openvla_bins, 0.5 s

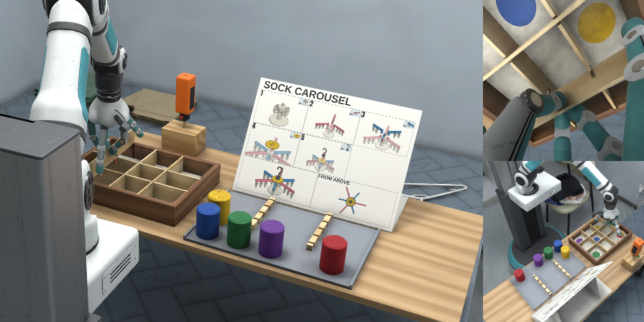R -338 -32 1854, -10 83 54, -91 -29 28, 2, tips 0 -9 147, 91 -30 145, 6 7 147, -6 7 147, -100 -32 140. Camera 1257, 6 -89 -46

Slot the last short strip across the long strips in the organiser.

128 133 133 116 125 133 0 128 128 128 128 128 128 128 128 128 128 128 128 128 128 128
